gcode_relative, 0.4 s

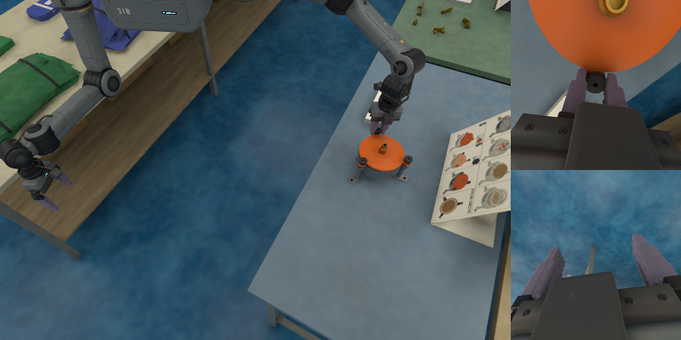R 483 -325 120, 9 11 -99, -99 -9 -9, 94. L 84 731 115, 0 -1 -100, 14 -99 1, 26. Base. Camera 892 448 1041, -53 -12 -84, -15 99 -5

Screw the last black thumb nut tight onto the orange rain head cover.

T2 G91 G1 X0.0 Y0.0 Z0.0 A0.0 B0.0 C-4.9 S20.9
